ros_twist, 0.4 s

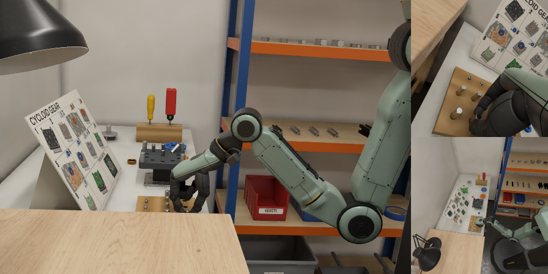R 276 436 42, 1 0 -100, 50 86 0, 0, tips 20 42 149, 22 71 150, 8 53 89, -13 49 79. Base. Camera -629 715 487, 91 -31 -26, -31 -95 7

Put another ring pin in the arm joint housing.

twist: {linear: {x: 0.000, y: 0.000, z: 0.017}, angular: {x: 0.00, y: 0.00, z: 0.00}}
gripper: {position: 0.000}
thumb: {thumb_x: 0.003, thumb_y: 0.024, thumb_z: -0.009}
index: {index_x: 0.005, index_y: -0.025, index_z: -0.009}
middle: {middle_x: 0.000, middle_y: 0.000, middle_z: -0.017}
ring: {ring_x: 0.000, ring_y: 0.000, ring_z: -0.012}
cmd_vel: {linear: {x: 0.000, y: 0.000}, angular: {z: 0.000}}
